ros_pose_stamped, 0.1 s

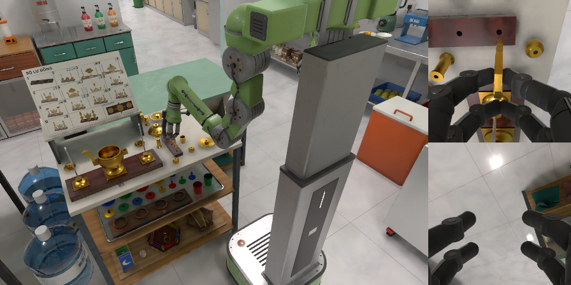R 391 -465 233, 22 -10 -97, 42 91 0, 45, tips 18 -31 147, 18 31 147, -18 30 147, -18 -31 147. L 442 351 118, 2 27 -96, -100 7 0, 1, tips 19 7 146, 18 -10 146, -18 -4 145, -18 6 145. Base. Camera -589 724 901, 68 -41 -61, -53 -85 -3
right_pose: {position: {x: 0.3907, y: -0.4647, z: 0.2329}, orientation: {x: 0.213, y: 0.969, z: -0.027, w: 0.120}}
right_gripper: {position: 0.0454}
right_thumb: {thumb_x: 0.0184, thumb_y: -0.0308, thumb_z: 0.1465}
right_index: {index_x: 0.0184, index_y: 0.0306, index_z: 0.1465}
right_middle: {middle_x: -0.0184, middle_y: 0.0305, middle_z: 0.1466}
right_ring: {ring_x: -0.0184, ring_y: -0.0312, ring_z: 0.1466}
left_pose: {position: {x: 0.4420, y: 0.3509, z: 0.1179}, orientation: {x: -0.674, y: 0.726, z: 0.094, w: 0.100}}
left_gripper: {position: 0.0009}
left_thumb: {thumb_x: 0.0187, thumb_y: 0.0069, thumb_z: 0.1460}
left_index: {index_x: 0.0184, index_y: -0.0100, index_z: 0.1464}
left_middle: {middle_x: -0.0184, middle_y: -0.0036, middle_z: 0.1452}
left_ring: {ring_x: -0.0184, ring_y: 0.0055, ring_z: 0.1451}
base: {forward: 0.0000, left: 0.0000, turn_left: 0.000}

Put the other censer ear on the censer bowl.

right_pose: {position: {x: 0.3902, y: -0.4649, z: 0.2330}, orientation: {x: 0.213, y: 0.969, z: -0.026, w: 0.120}}
right_gripper: {position: 0.0458}
right_thumb: {thumb_x: 0.0184, thumb_y: -0.0310, thumb_z: 0.1466}
right_index: {index_x: 0.0184, index_y: 0.0309, index_z: 0.1466}
right_middle: {middle_x: -0.0184, middle_y: 0.0308, middle_z: 0.1466}
right_ring: {ring_x: -0.0184, ring_y: -0.0315, ring_z: 0.1466}
left_pose: {position: {x: 0.4431, y: 0.3637, z: 0.1555}, orientation: {x: -0.559, y: 0.817, z: 0.083, w: 0.114}}
left_gripper: {position: 0.0000}
left_thumb: {thumb_x: 0.0186, thumb_y: -0.0243, thumb_z: 0.1250}
left_index: {index_x: 0.0184, index_y: 0.0333, index_z: 0.1131}
left_middle: {middle_x: -0.0184, middle_y: 0.0362, middle_z: 0.1133}
left_ring: {ring_x: -0.0184, ring_y: -0.0335, ring_z: 0.1142}
base: {forward: 0.0002, left: 0.0002, turn_left: 0.000}
